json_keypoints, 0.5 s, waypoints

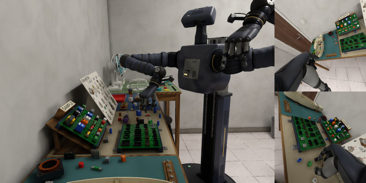R 395 -30 80, 0 0 -100, 98 21 0, 20, tips 15 22 124, 16 71 125, 6 44 75, -10 40 66, -22 39 60. L 314 405 344, 0 0 -100, -100 0 0, 72, tips 15 12 123, 15 -106 124, 6 -44 75, -10 -40 66, -22 -39 60. Base. Camera 906 815 401, -45 -87 -21, -88 47 -3
{"right": {"points": [395.2, -30.0, 200.4, 375.4, -34.3, 80.5, 414.4, -26.0, 80.4], "thumb": [15.1, 22.1, 124.4], "index": [15.7, 70.5, 125.3], "middle": [6.0, 43.7, 74.5], "ring": [-10.2, 40.2, 66.4], "little": [-21.7, 39.0, 60.1]}, "left": {"points": [314.4, 405.5, 464.4, 268.5, 405.4, 344.3, 360.5, 405.5, 344.4], "thumb": [15.1, 12.3, 123.0], "index": [15.5, -105.5, 123.8], "middle": [6.2, -43.9, 74.8], "ring": [-10.2, -40.3, 66.4], "little": [-21.7, -39.0, 60.1]}, "base": [0.0, 0.0, 0.000]}

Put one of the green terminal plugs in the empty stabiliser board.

{"right": {"points": [394.7, -30.9, 157.7, 381.8, -34.3, 37.8, 407.2, -27.8, 37.7], "thumb": [16.4, 35.3, 122.1], "index": [16.5, 58.6, 123.0], "middle": [6.0, 43.7, 73.5], "ring": [-10.2, 40.2, 64.3], "little": [-21.4, 39.0, 60.1]}, "left": {"points": [314.6, 406.3, 463.9, 268.9, 406.1, 343.9, 360.5, 406.1, 344.0], "thumb": [15.0, 12.0, 123.1], "index": [15.7, -105.7, 124.2], "middle": [5.7, -43.0, 75.2], "ring": [-10.2, -40.4, 66.7], "little": [-21.4, -39.0, 60.1]}, "base": [0.0, 0.0, -0.001]}
